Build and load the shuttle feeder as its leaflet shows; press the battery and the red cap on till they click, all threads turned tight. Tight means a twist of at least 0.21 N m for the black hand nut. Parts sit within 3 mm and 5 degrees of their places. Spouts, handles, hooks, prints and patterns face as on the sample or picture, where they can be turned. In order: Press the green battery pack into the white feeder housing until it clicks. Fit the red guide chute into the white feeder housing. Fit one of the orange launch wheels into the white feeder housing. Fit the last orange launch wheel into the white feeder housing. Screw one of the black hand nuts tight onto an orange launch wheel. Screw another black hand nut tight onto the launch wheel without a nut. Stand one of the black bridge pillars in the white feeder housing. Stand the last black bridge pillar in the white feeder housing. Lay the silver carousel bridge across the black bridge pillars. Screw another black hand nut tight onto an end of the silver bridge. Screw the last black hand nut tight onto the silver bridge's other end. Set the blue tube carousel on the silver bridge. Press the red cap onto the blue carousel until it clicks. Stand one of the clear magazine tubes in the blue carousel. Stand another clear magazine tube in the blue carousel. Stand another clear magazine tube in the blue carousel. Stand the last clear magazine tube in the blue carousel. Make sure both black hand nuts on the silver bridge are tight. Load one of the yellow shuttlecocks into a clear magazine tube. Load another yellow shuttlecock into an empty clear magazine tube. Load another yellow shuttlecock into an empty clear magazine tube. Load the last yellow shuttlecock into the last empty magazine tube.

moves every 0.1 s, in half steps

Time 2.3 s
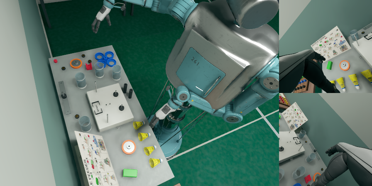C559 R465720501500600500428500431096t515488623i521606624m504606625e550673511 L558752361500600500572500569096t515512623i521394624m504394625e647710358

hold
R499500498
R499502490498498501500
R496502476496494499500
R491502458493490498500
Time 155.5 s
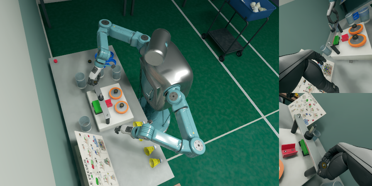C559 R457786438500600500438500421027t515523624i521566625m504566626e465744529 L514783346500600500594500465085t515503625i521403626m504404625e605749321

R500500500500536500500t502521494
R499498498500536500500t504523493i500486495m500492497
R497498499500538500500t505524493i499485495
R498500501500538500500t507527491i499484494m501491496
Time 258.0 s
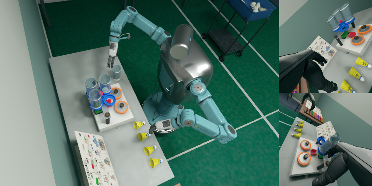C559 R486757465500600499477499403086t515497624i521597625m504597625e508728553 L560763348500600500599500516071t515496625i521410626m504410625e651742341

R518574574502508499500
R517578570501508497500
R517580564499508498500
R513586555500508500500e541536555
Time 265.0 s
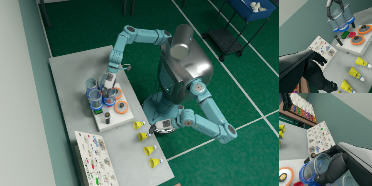C559 R485754402500600500465500406065t516507624i521587625m504587625e507723494 L561763348500600500599500516071t515496625i521410626m504410625e651742341

Rt499514500i500491500
hold
hold
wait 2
Rt500511500i500493500m501497500 Lt500498500i500501500m500503500
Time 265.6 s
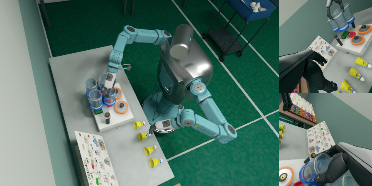C559 R485754402500600500465500407065t515507624i521587625m504587625e507723494 L560763348500600500599500516071t515496625i521410626m504410625e651742341

R498500501t500504500i500498500m500499500 Lt500492500i500507500m500508500
Rt500499500i500501500m500501500 Lt500489500i500510500m500512500
Rt500499500i500501500m500501500 Lt500489500i500510500m500511500
Rt500498500i500502500m500502500 Lt500492500i500505500m500505500
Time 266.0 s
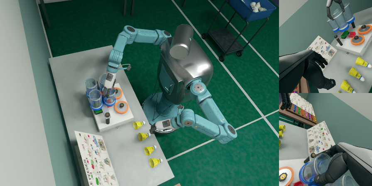C559 R485753403500600500465500406068t515505624i522588625m504589625e507723494 L560763348500600500599500516052t515487625i521419626m504421626e651742341

Rt500498500i500502500m500503500 Lt500497500i500505500m500504500
Rt500494500i500506500m500505500 Lt500498500m500502500
Rt500492500i500507500m500507500
Rt500494500 Lt500493499i500506499m500503499
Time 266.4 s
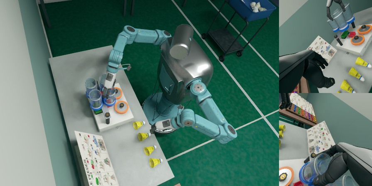C559 R485754403500600500465500406079t515500625i522594625m504594625e507723494 L560763348500600500599500516044t515483625i521424626m504425625e651742341

Lt500499500i500501500m500500499
Lm500499500
R500498500
R500492500 L498500501i500499500
R502476499 L483504506500498500500
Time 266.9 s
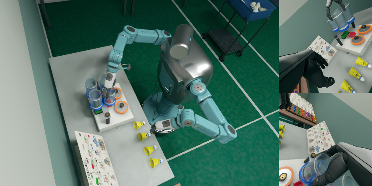C559 R485753403500600500465500406085t515497624i522596625m504597625e507722494 L560763348500600500599500516042t515481625i521425626m504424625e650742341

R499460503 L465506515500496500500
R490448512 L440510524500494500500
R476442528t500502500i499497500m500497500 L422514530500494500500
R457446552500498500500t500508500i499491500m500491500 L409514537500492500500
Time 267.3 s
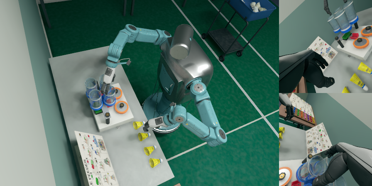C559 R483742405500600500465500406084t515497624i521596625m504596625e509718494 L548765352500600500598500519042t515482625i521425626m504424625e635748336

R441458572500496500500t500511500i500488500m500488500 L405514538500492500500
R434474583t500511500i500488500m500488500 L403512539498492501500
R432492584500496500500t500511500i500488500m500488500e483504548 L405514538498492501500
R434518581t500510500i500495500m500494500e481512554 L405514538500492500500
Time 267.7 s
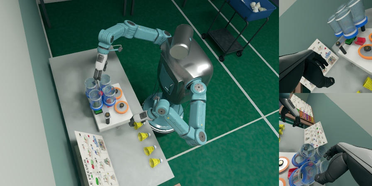C559 R471736420500600500467500406060t515508625i521583625m504583625e506718503 L530767359500600500597500525042t515482625i521425626m504424625e609754337

R439540577500496500500t500508500i500495500m500495500 L403512539501492502500
R449566565t500502500i500497500m500496500 L403514539499490503500
R462586548502498499500t500503500 L405514536498490501500e414496539
R477600530502496499500i500497500m500499500 L405518536500492500500
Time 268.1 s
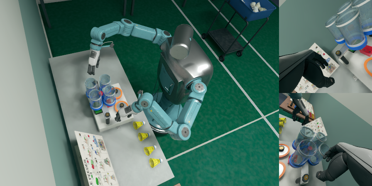C559 R458749436500600500469500405045t515516625i521576625m504576625e501726515 L507771369501600500595499532042t515482625i521425626m504424625e588755345

R488606515t500501500i500499500 L407518536501492502500
R496606506t500501500e489552529 L411524536499492503500
R498600501e493544522 L418528532499492503500
R500580500 L440530522
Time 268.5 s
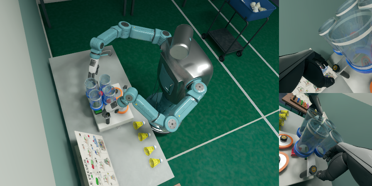C559 R456772438500600500471500404042t515518625i521575625m504576625e499737521 L488776376501600500593500538042t515482625i521425626m504424625e572754356

R502556499 L464528513501496502500
R502526499 L486518503
R500508500
R500500500
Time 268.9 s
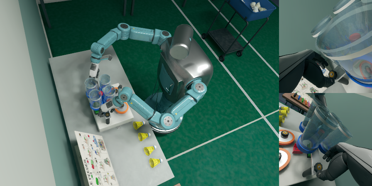C559 R457780438500600500471500404042t515518625i521575625m504576625e498741522 L483780378500600500592500540042t515482625i521425626m504424625e569756359

L500500500
R500502500 L500502500
R500512500 L502514499
R501526497t500503500i500497500m500497500 L502526499t500497500i500504500m500503500
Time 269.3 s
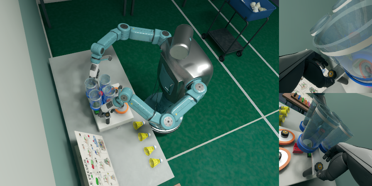C559 R457781438500600500471500404042t515518625i521575625m504576625e498742522 L483782378500600500592500539042t515482625i521425626m504424625e569756359

R501532497t500505500i500495500m500495500 L500532500t500494500i500506500m500505500
R500530500t500505500i500495500 L500528500i500506500m500505500
R498516501t500505500i500495500m500495500 L500516500t500495500i500506500m500505500
R500506500t500505500i500495500m500495500 L500506500t499500500i500506500m500505500
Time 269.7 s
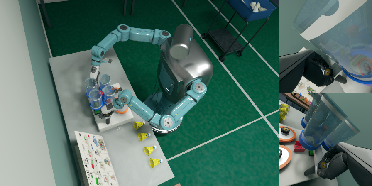C559 R457786438500600500471500404030t515524625i521568625m504570625e498745522 L483786378500600500592500539030t515477625i521433626m504431625e570759359

Rt500505500i500495500m500495500 L500502500t500501500i500506500m500505500
Rt500500499i500495500m500495500 Li500506500m500505500
Ri500499500m500495500 Li500501500m500505500
R500500500500502500500m500498500 L500500500500502500500m500505500
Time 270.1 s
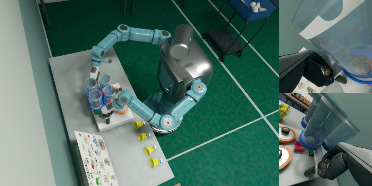C559 R457786438500600500471500404027t515523624i521566626m504565626e498745522 L483786378500600500592500539027t515478625i521435626m504437625e570759359

R498500501500516500500t501515497i500491497m500497498 L500500500500516500500i500500499m500505500
R498500501500530500500t503527493i499484495m501494497 L503500501500532500500t500491498i500508498m500502499
R500498500500538500500i499484495e502480512 L503500501500538500500t501478494i499516495m500505497
R498498501500540500500t504526491i499483494m501493497 L501500502500540500500t503468489i499523491m500509495
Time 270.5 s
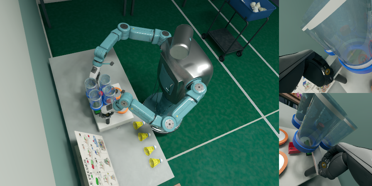C559 R457786438500600500453500412023t513526624i521565625m504564625e498743524 L483786378500600500598500522023t516475624i521436626m504438625e572760357

R498498501498540501500t505525492i499484494 L501500502500540500500t503468488i499525490m501510495
R497498499500540500500t507527491i499482494m500493497 L499500504500540500500i498526490m501509496
R497498499500538500500t509530489i498481493m500492497 L500500506500540500500t499469489e504494494
R499498498500536500500t511533487i498479492m500491497 L501500504502538499500i497526489
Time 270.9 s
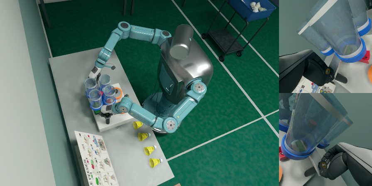C559 R456786438500600500428500431021t509527624i522563625m504563624e499740524 L483786378500600499599500490020t521473624i515435626m503440624e573760356

R498498501500534500500t513534487i498480492 L501500504502534499500t496470488
R498498501500532500500 L500500506500532500500
R498498501500528500500t516534487 L501500508500530500500t492470488i491523490
R500498500501524502500 L500500506502526499500
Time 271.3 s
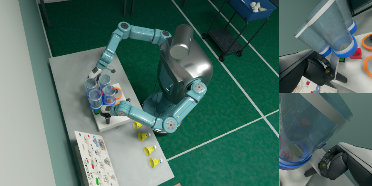C559 R456786438500600500416500445020t506528623i522562625m504563625e499739522 L483786378499600499596500471018t523472624i528438626m503440624e573759356

R500498500501518502500t519534486m500491496 L500500506502518499500
R498498501500512500500 L501500504500512500500t491471489
R498498501500510500500t521534486e502490493 L502500506500510500500i505528489
R498498501500508500500 L502500506501510497500t488471488i505529488
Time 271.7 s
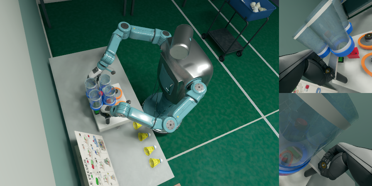C559 R456786438500600500411499454020t506528623i522562625m504563624e499738520 L483786377499600500593501462020t523472624i516434626m503440624e573759356

R500498500500508500500t522534486 L502498506502510499500
R500498500500508500500 L503498508500510500500t487471488i502529488
Rt523535486
R500498500500504500500 Lt487471488i498527489
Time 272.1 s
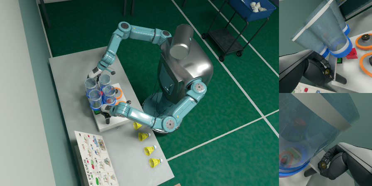C559 R456786438500600499410499456021t508528624i522563625m504563624e499737520 L483786379500600500591500458019t517473624i526442625m504438625e572759357

Rt523535485i498479492 Lt490470488i494519492m501511495
Lt494470488i494510495m501514494
L499502498500500500500
R501500496t521534485i498477490m500492497 Li497512495
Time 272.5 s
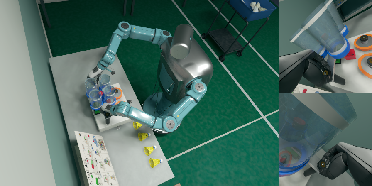C559 R456786439499600499410499457021t510528624i522564626m504562624e499737520 L484787380500600501591501458017t512472623i523445623m503435626e572760357

hold
hold
Ri497476490m500495498 Lt499471489m502516493
Lt499472490
L496500489t499486496i499506497m501508497
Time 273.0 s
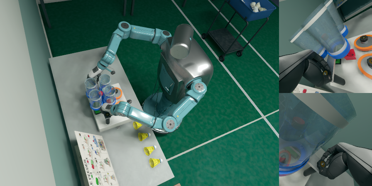C559 R456786439499600500410499457018t512528624i526564625m503559623e499737520 L484787380500600501591500458017t512473624i522445624m503435626e572760357

Ri494475489m501498499 L495498485t500500499i500499500m500500501
L494498483t500501500m500499500
Lt499501500i500499500m500498500
Lt499501500i500498500m500498499
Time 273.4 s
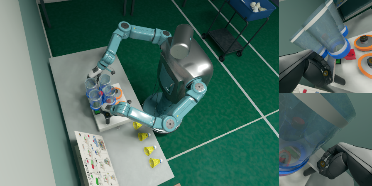C559 R456786439499600500410499457019t512528624i525564625m504559623e499737520 L484786380500600501590500457022t513476624i522443624m502434626e572759357

Lt499502500i499497500m500497500
Lt500507500i499485501m501492500
Lt502509500i498482500m501492500
Li498483499
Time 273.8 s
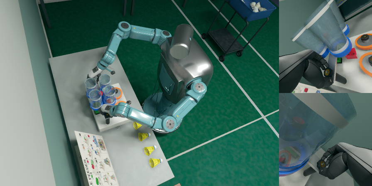C559 R456786439499600500410499457019t512528624i525564625m504559623e499737520 L483786378500600500591500458039t513482624i522429625m503427626e572759357

Lt502501500i499494500
Li500501501m501500500
Lt501497501
hold
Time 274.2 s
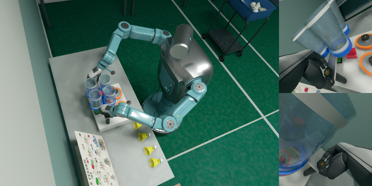C559 R456786439499600500410499457019t512528624i525564625m504559623e499737520 L483786378500600500591500458043t515483624i521424625m504425626e572759357

L499500498
hold
hold
Ri495474488m500499500
hold
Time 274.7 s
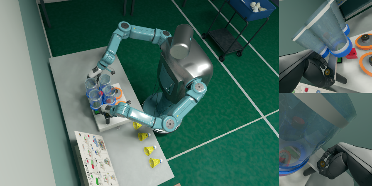C559 R456786439499600500410499457018t512528624i527563625m504559623e499737520 L483786378500600500591500458042t515481625i521425626m504425626e572759357

L499502498500490500500
Ri491474488 L501502496500476500500
Rm501496498 L501502496500468500500
L499502496500464500500
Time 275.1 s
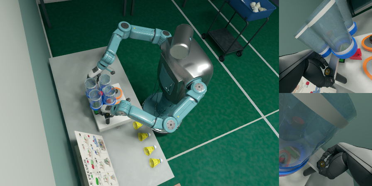C559 R456786439499600500409500458018t512528624i526563625m504559623e499737520 L483786378500600500597500475042t515481625i521425626m504425626e573759356

Ri494474488 L499502498500464500500
L501500497502464499500
Ri496475489 L501500496502464499500
Ri503481493m500499499 L499500498500464500500
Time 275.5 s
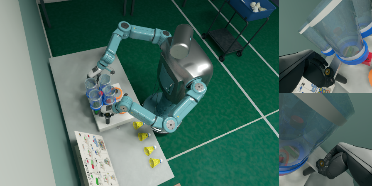C559 R455786440500600500409500458017t514528624i516563624m504556622e499737520 L483786378500600501600500502042t515481625i521425626m504425626e573760356

L499500498500474500500
L499500498500488500500
Rt515533485i501479492m500499500
Rt503532487i501479492
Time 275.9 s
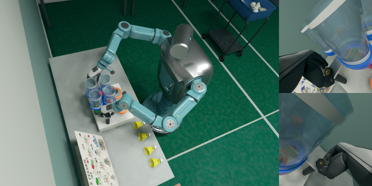C559 R455786440499600500409500458017t516528624i518564625m504556621e499737521 L483786378500600500599500511042t515481625i521425626m504425626e573760356

hold
hold
L501502497
L501502496
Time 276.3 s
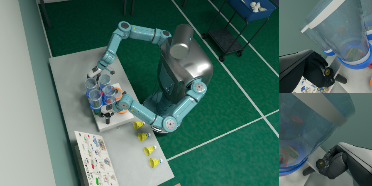C559 R455786440499600500409500459015t511530623i520564625m504555621e499737520 L483786378500600500599500511042t515481625i521425626m504425626e573760356

Rt509530488
hold
L501502497
Rt510530488i500479492
Rt508522493i500485495 L501498497
R507498483t502507499i500495499 L501480497
R507496483t500499500i501501500m500501500 L502462495499498498500
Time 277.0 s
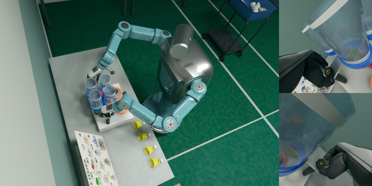C559 R455786440499600500409500459016t511528624i519564625m504556622e499737520 L483785378500600500599500511042t515481625i521425626m504425626e573759356

R507494485i501501500m500502500 L511450490497490497500
R507490489t502500499i500502500m500502500 L523448481496482495500t500503500i500497500m500497500e502464493
R507476491t503500500i500502500m500502500 L543464465495474493500t500507500i500493500m500493500e519472481
R509462495t504496500i500506500m500507501 L559486451493468492500e530486472
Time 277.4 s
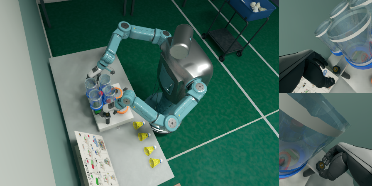C559 R456784438500600499409499458023t510525624i520566625m504560623e499736519 L489775373504600498597497523047t515484625i521422626m504422626e574753354

R513454508502496499500t504492500i501511500m500514501 L566504447492466490500e536498470
R518454532502494499500t503493500i501508500m500513502 L565514449494466489500e537502472
R531460557499492498500i501504500 L563518450496468489500
R544468576499492498500m500503501 L565520449496468489500
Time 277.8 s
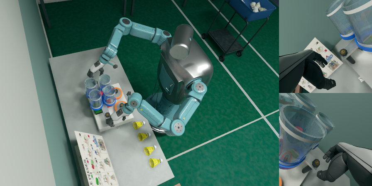C559 R460774444500600500411500454041t514518624i521576625m504573624e500732527 L503777362511599495588492547055t515488625i521418626m504418626e582753348

R549476584502490499500t501500501m500502501 L565524449496466489500
R550480586502490499500 L562526448496466489500
R552484585501490497500e531494591 L562528448498466488500
R553484587501490497500 L563528450498466488500
